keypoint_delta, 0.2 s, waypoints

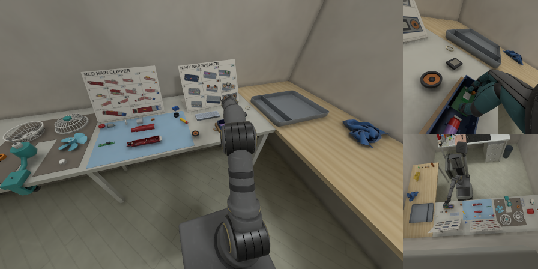R 214 515 648, -9 95 29, 97 2 25, 19, tips 12 17 104, 12 62 105, 5 36 61. Base. Head -16 44. Camera 549, 0 70 72, 100 0 0

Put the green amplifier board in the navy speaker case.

R502474497512501503487500497t501511498i501492499m500500498 B500500500
